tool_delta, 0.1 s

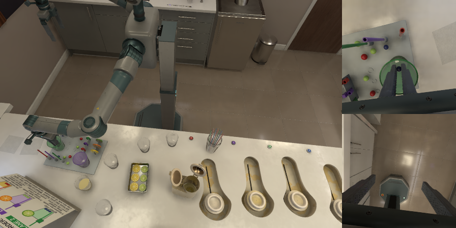R -739 805 1171, 0 100 0, 9 0 100, 128. L -700 1145 525, 0 100 0, -96 0 27, 13. Base. Camera 1202, 1 83 55, 100 -1 0

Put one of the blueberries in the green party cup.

R500500500500500500500 L499500505500500500498 B500500500
